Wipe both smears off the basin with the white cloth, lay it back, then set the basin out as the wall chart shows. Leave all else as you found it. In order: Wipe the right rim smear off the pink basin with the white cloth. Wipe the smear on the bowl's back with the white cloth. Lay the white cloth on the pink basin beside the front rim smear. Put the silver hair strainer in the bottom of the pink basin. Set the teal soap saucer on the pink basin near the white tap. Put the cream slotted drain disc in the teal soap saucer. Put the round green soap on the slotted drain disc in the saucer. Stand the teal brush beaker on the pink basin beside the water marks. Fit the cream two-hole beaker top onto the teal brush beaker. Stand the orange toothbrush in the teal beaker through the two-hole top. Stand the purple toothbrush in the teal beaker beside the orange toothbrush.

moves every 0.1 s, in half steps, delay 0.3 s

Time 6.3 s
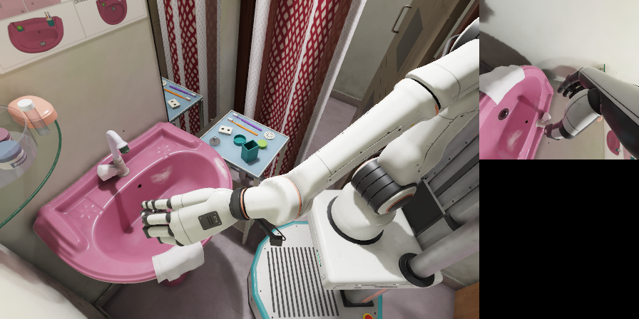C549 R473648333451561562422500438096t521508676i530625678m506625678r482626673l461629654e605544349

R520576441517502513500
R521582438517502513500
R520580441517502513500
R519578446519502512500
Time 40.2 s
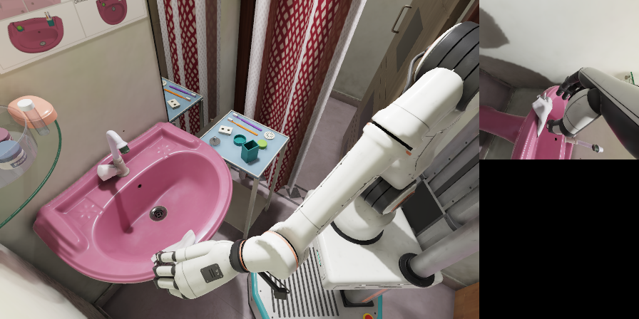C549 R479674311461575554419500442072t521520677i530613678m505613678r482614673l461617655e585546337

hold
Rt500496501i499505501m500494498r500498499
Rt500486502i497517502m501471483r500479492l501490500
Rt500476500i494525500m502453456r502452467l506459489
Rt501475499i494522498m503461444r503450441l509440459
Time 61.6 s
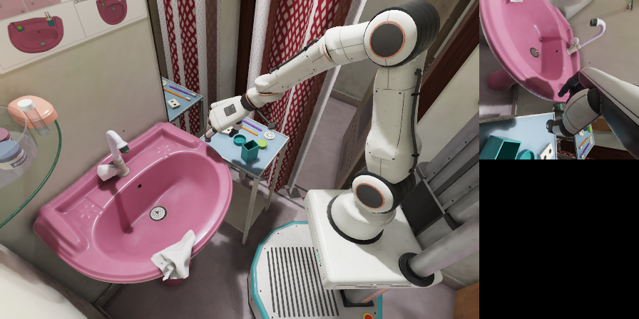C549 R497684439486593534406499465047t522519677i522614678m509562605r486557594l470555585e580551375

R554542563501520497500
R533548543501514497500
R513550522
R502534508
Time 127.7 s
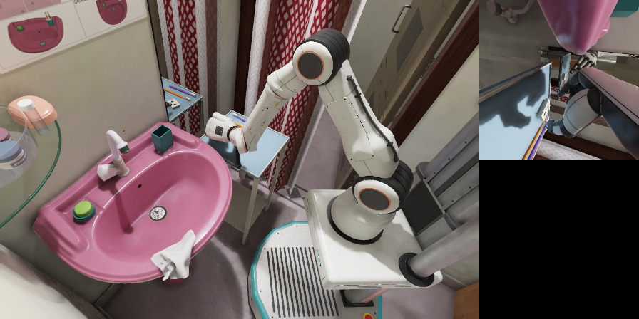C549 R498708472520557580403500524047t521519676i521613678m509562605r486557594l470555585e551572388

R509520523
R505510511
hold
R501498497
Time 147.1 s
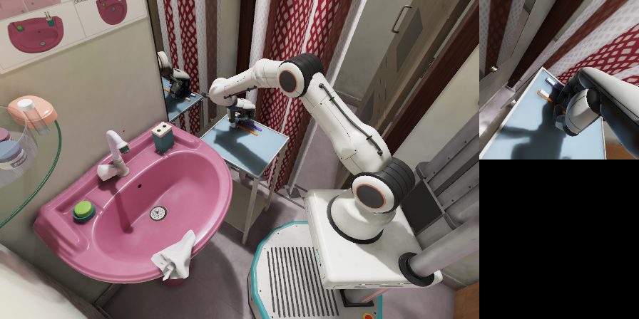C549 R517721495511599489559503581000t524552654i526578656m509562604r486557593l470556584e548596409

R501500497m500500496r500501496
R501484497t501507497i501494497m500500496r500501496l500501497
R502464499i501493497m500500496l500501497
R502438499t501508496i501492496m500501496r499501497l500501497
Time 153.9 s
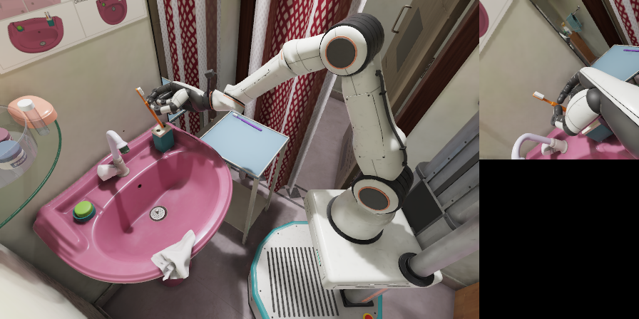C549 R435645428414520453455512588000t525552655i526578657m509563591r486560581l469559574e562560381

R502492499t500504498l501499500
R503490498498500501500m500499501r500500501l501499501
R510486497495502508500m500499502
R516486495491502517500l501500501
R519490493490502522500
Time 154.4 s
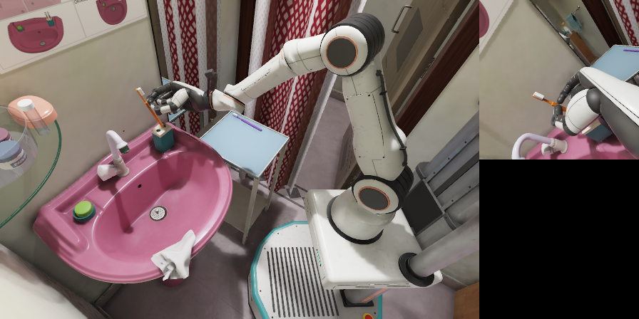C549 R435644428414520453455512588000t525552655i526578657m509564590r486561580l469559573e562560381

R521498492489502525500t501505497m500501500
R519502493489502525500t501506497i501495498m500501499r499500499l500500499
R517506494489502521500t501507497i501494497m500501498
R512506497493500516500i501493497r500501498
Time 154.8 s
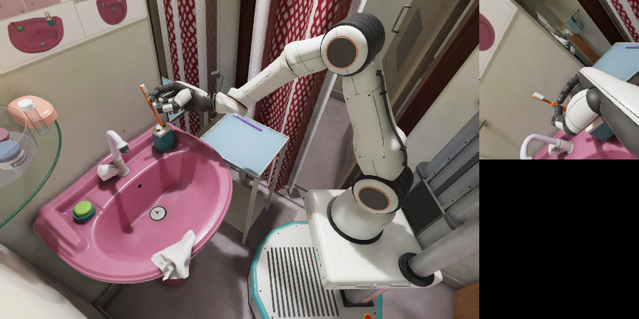C549 R437641428412509454455512589000t525552655i526578657m509563592r486560581l469559574e562561382

R510504497495500510500t501508496i502492496
R505502497497500507500t500507497i501493497m500500499r500501499l500501499
Rt500505498i501496498
Rt500504498m500500501l501500501
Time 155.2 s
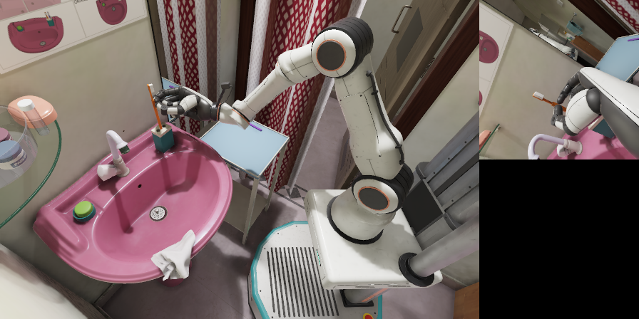C549 R440641427411493455455511589000t525553655i526579657m510564590r486561580l469559573e559564385

Rm500499502r500499501
Rr500499502l501499502
R502502496m500500502
R500504493
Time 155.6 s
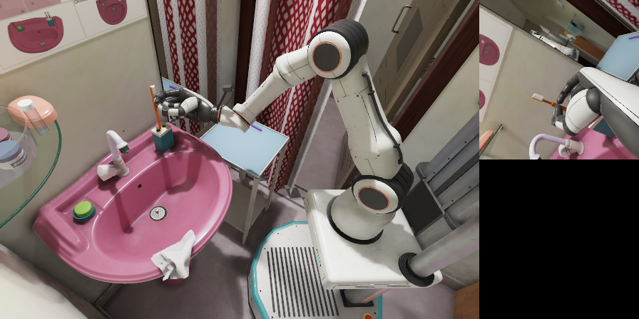C549 R441642427411490455455511588000t525553655i526579658m510564589r486561580l468560572e558565386

R499504494
hold
R500500500
hold
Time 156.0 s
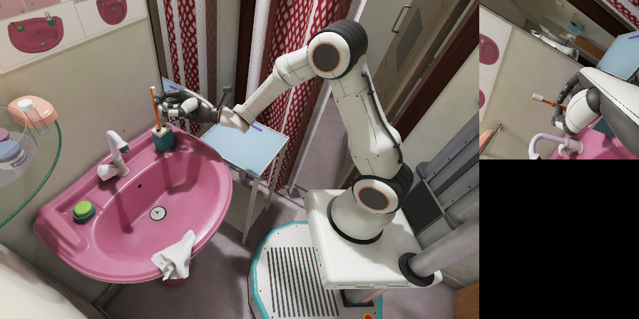C549 R441642426411490455455511588000t525553655i526579657m510563592r486560582l469559574e557566386

hold
hold
R503498498
R504498495
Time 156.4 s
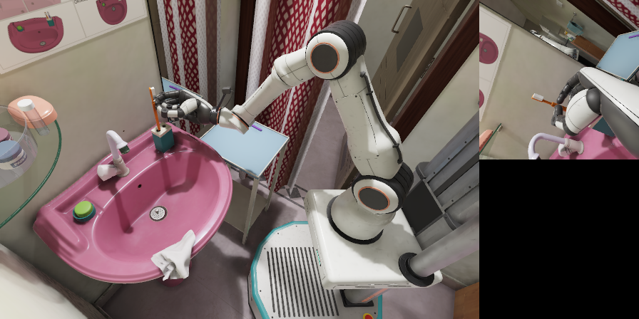C549 R440643426411490455455511588000t525553655i526579657m510564592r486560582l469559574e557566386

R504498495
R503500498
R500502500
R498502501
R498502501
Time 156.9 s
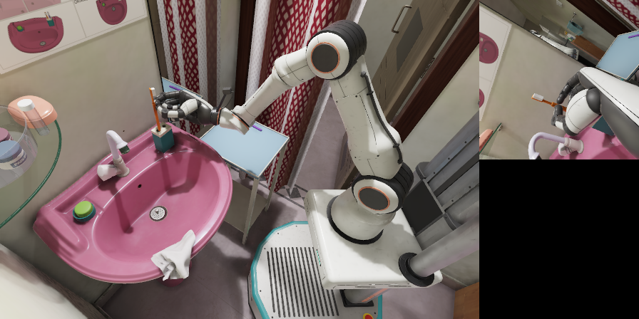C549 R441643426411490456455511588000t525553655i526579657m510564592r486560582l469559574e557566386

R498504501
R500504500
R502502499
R502502499
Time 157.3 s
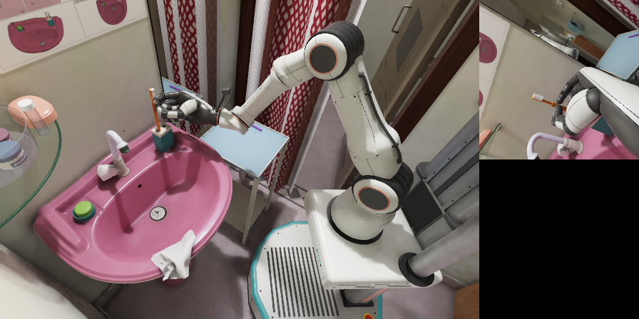C549 R440644426411490455455511588000t525553655i526579657m510564592r486560582l469559574e556567386

R502504499
R502504499
hold
hold
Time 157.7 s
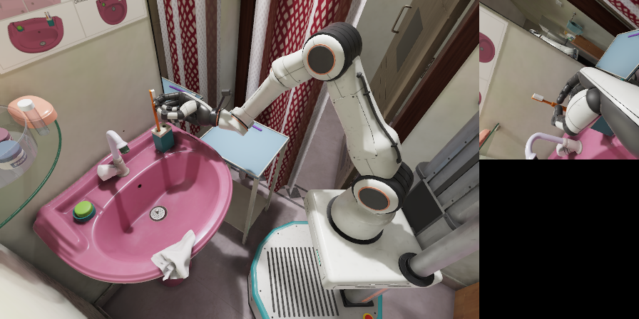C549 R440645426411490455455511588000t525553655i526579658m510564592r486560582l469559574e555568387

hold
R502502499
R502506499501500497500
R503508501503498493500
R503506501507498489500
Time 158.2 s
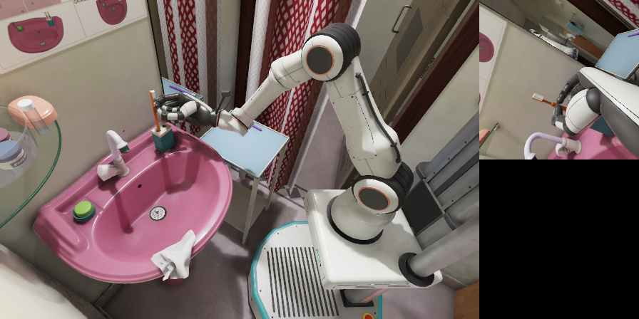C549 R440646426411490455455511588000t525553655i526579658m510564592r486560582l469559574e555568387

R501506502510498485500
R503506501510498482500t501504499i500495497
R503506501509498480500
R502504499509498480500t501505498i501495497m500500499
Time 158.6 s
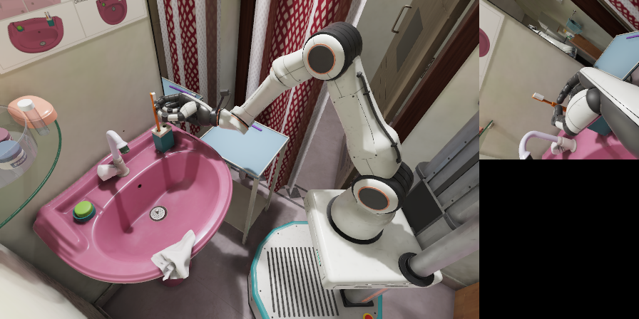C549 R440649426411497454454511588000t525553655i526579657m510564592r486560582l469559574e556568387

R500502500507500489500i501494497m500500498r500500499l501500499
R502498499504500495500t501506497r499501498
Rt501504498i501496498m500500498l500501499
Rm499500500r499500500
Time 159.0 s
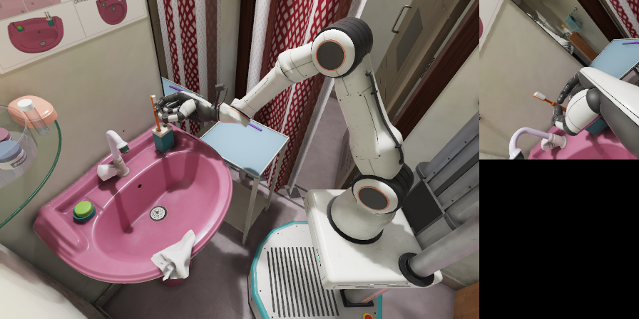C549 R440651427412512453454511588000t525552655i526578657m510564592r486560582l469559574e559564385

Rm500500501r500499501l501500501
R502498499m500500502
Rr500500501l501499501
R502500499501500497500
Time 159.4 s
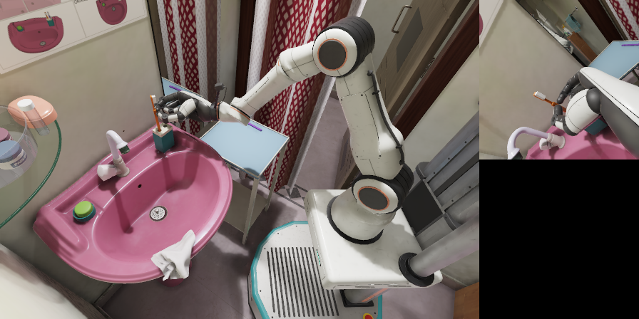C549 R440651427413513453454511588000t525552655i526578657m509564590r485561581l469559573e560563384

R500504500505500490500
R497508499510498485500
R499514498513496478500t501505498
R499520498514496473500i501495497r500500499
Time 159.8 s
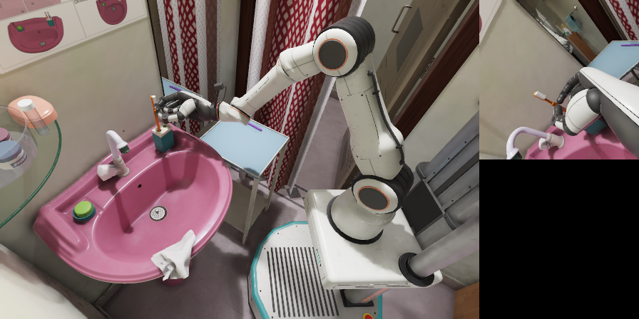C549 R440652427413515453455511588000t525552655i526578657m509564592r485560582l469558574e560563384

R501520497515498475500t501506497m500500499l500501499
R502520499513498476500i501494497m500500498r500501498
R502520499512498477500t501507496i501493496l500501499
R500518500511498479500t501508496l501500499
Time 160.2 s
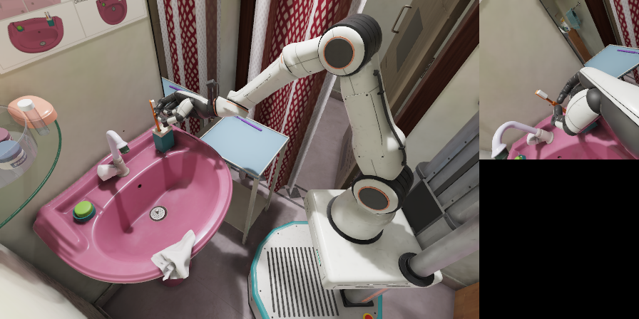C549 R439657427418533453454511588000t525552655i526578657m509564592r485560582l469558574e561561382

R499520498511498484500
R499518498507500489500t500505498i501496498m500500499r500500499
R502516499505500492500
R502510499502500496500
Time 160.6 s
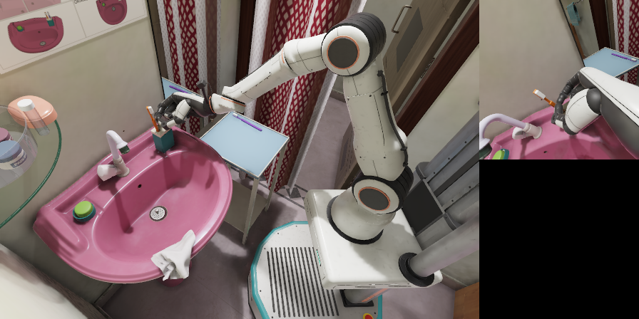C549 R440663427425549455454511588000t526557653i527574654m509564590r486561580l469559573e562560380

Ri500496498
hold
Rt500505498
hold
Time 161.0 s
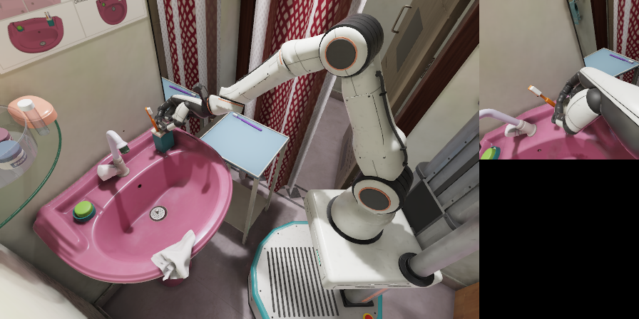C549 R440666427428554456454511588000t526557653i527574654m509564589r486561580l469559572e561560380

R504498500
R505498501
R507496503i501495498
R507496503
R508496502
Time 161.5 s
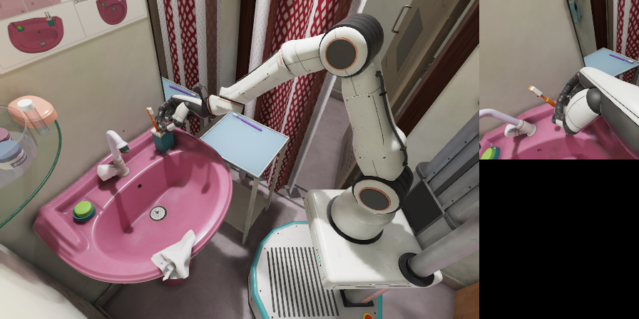C549 R440666427428554457455511588000t525557653i527574655m509563589r486561580l469559572e561560380

R511494503i501495498
R512490504
R514486508t500504498
R518484510t500505498
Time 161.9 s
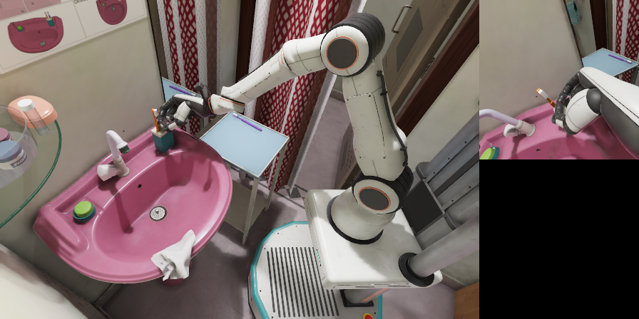C549 R441666428428554457455511588000t525557653i527574655m509563589r486561580l469559572e562560380

R522480510
R523476512
R523476512i501495498
R521480511
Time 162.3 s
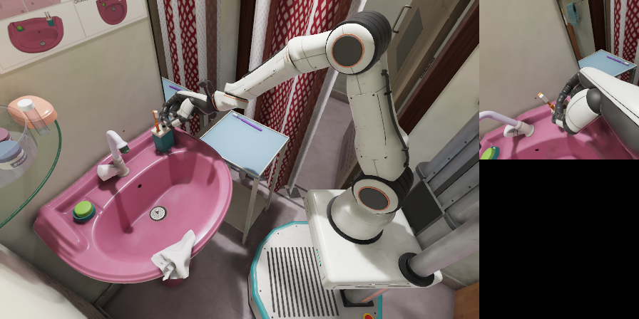C549 R444663430428554457455510588000t525557653i527574655m509563589r486561580l469559572e564559380

R514484508t500501500i500498500m500502498r500501497l500501498
Rt499500500i499500500m500500501r500500501l500500501
Rm500499504r500499503l501499503
R501498497m500498506r500498505l501498505
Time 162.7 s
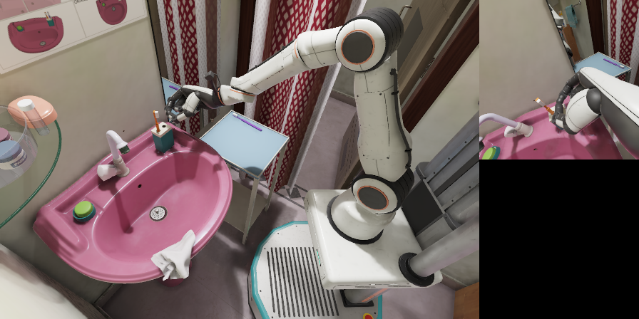C549 R449659433428554457455510589000t525557654i527574656m509564589r486561579l469559572e568556379

Rm500499505r500499504
Rm500500504r500499503l501499502
R502498499501500502500l501500501
R495494499507502508500t500498500i500502500m500500503r500499503l501500502
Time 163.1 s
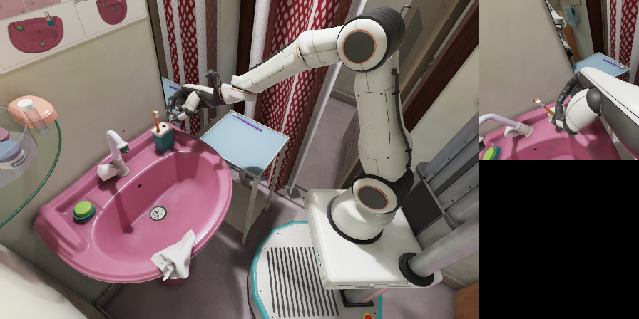C549 R449658433428554457455511588000t524556654i527575656m509563593r486559583l469558576e569556378

R489490502514508512500t500493500i499509500m500501505r500499506l500499502
R491492512521514515500t500490500i498512500m499502506r500499507l500499502
R498496524525520515500i499510501m499500503r500498505l500500502
R506500541527524510500m500500503r500500503l500500502
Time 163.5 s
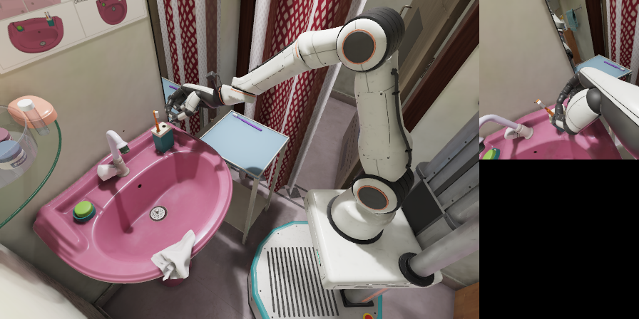C549 R448657433426553459455506589000t524555654i526576656m510562597r486558587l469557578e568556378

R516502558530530503500l500500502
R527506572531536500500m500500502r500500501l501500502
R539512584529540494500m500499502l501500502
R548516595529544487500l501500502
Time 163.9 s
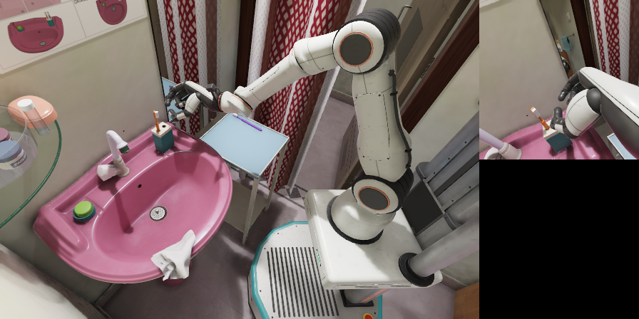C549 R447657441417553481469485594009t524546654i525588657m509563603r486557593l469557581e566557377

R556518597525544483500m500499502l500499502
R561518594521544480500
R566518589517544478500
R571522586513544476500
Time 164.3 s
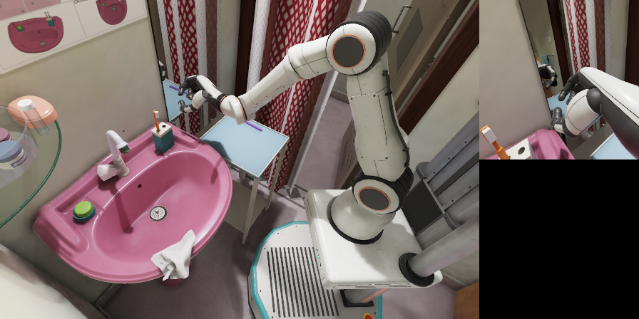C549 R457660462421559517494465594009t524546654i525588657m509562605r486557594l470556583e564558379

R574522584511542475500
R578526579505542474500
R582528574501544471500
R586532569497544472500
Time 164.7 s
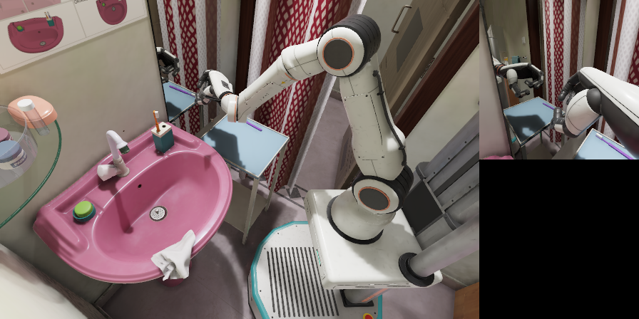C549 R472665483441567545515454588008t524546654i525588657m509562606r486557594l469555584e561561382

R590536564491544470500
R591540557485542472500
R591548550476542472500
R591556543470542474500
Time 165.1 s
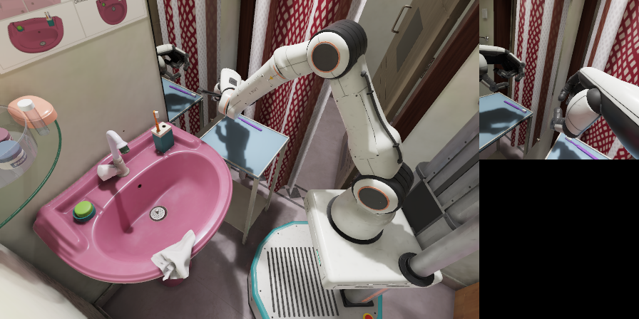C549 R492673499472577557531451582008t524546654i525588657m509562606r486557594l469555584e557566386

R584562531463540478500
R574566518456536482500
R554566507449528489500
R535568500445522498500
